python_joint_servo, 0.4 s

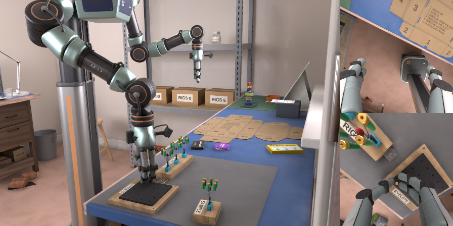R joints -27 47 84 50 -59 57, 253 -519 35, 0 1 -100, 46 -89 -1, 8, tips 0 -13 146, 12 12 147, -12 12 147. L joints 3 18 109 19 -111 96, 420 312 209, 0 0 -100, 0 -100 0, 126, tips 0 75 145, 12 -74 147, -12 -74 147. Torso joints 830. Base. Camera 383 -1301 389, -7 97 -22, 100 6 -3
right.servo_j([-0.476, 0.824, 1.462, 0.878, -1.025, 0.994])
right.gripper.move(0.008)
right.move_thumb(0.000, -0.013, 0.146)
right.move_index(0.012, 0.012, 0.147)
right.move_middle(-0.012, 0.012, 0.147)
left.servo_j([0.052, 0.314, 1.911, 0.339, -1.945, 1.682])
left.gripper.move(0.126)
left.move_thumb(0.000, 0.075, 0.145)
left.move_index(0.012, -0.074, 0.147)
left.move_middle(-0.012, -0.074, 0.147)
torso.move(0.830)
base.move(0.000, 0.000, 0.000)

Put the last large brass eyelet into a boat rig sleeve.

right.servo_j([-0.472, 0.818, 1.456, 0.873, -1.025, 0.999])
right.gripper.move(0.000)
right.move_thumb(0.000, -0.008, 0.146)
right.move_index(0.012, 0.007, 0.147)
right.move_middle(-0.012, 0.007, 0.147)
left.servo_j([0.053, 0.313, 1.909, 0.337, -1.946, 1.681])
